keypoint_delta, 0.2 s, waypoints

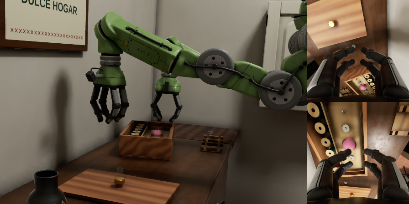R 57 232 1276, -2 100 -4, 99 2 -17, 29, tips 19 -23 147, 18 22 147, -18 22 147, -18 -22 147. L -120 190 1003, 0 100 0, -82 0 58, 13, tips 18 14 146, 18 -15 146, -18 -15 146, -18 14 147. Base. Camera 359, 1 14 99, 100 -5 0

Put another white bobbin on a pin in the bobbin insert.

R534509553493499493501499484t500500500i500501500m500501500r500499500 L500500501504500497496500502t500499500i500500500m500500500r500500500 B500500500
